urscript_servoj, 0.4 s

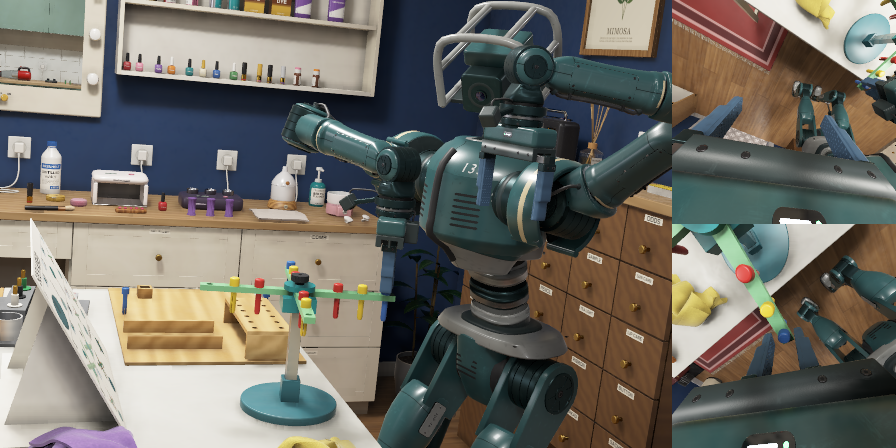R joints 107 -4 -95 92 -73 83 -45, 337 116 235, 0 1 -100, -64 -77 -1, 28. L joints 13 128 13 114 -44 96 -153, 298 349 418, 0 0 -100, 0 -100 0, 110. Torso joints 410. Base. Camera 1265 1336 603, -54 -82 -17, -84 54 10
servoj([1.8642, -0.0754, -1.6555, 1.6126, -1.2780, 1.4439, -0.7862]) # right
rq_move(189) # right
servoj([0.2239, 2.2396, 0.2229, 1.9914, -0.7765, 1.6757, -2.6772]) # left
rq_move(0) # left
set_torso([0.410])
set_base([0.000, 0.000, 0.0000])

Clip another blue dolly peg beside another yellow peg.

servoj([1.9300, 0.0340, -1.6338, 1.6836, -1.2465, 1.4921, -0.8278]) # right
rq_move(188) # right
servoj([0.2223, 2.2406, 0.2238, 1.9933, -0.7763, 1.6734, -2.6755]) # left
